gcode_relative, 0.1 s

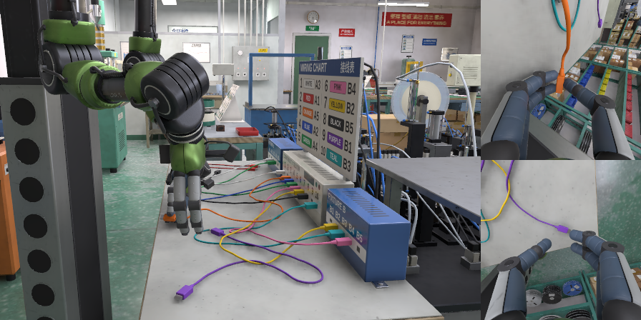R 332 -347 132, 7 -5 -100, 11 -99 6, 28, tips 0 -23 145, 12 21 146, -12 22 147. L 202 -57 32, -2 -85 -53, 0 -53 85, 7, tips 0 11 144, 12 -13 146, -12 -13 146. Base. Camera 497 -982 383, -13 97 -22, 99 13 0

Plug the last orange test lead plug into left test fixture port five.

T1 G91 G1 X0.0 Y0.0 Z0.0 A0.0 B0.0 C0.0 S28.1
T2 G91 G1 X0.8 Y2.2 Z-0.9 A0.0 B0.0 C0.0 S11.6
T2 M100 (thumb) 0.0 1.8 0.2
T2 M100 (index) 0.0 -1.8 0.3
T2 M100 (middle) 0.0 -1.7 0.2
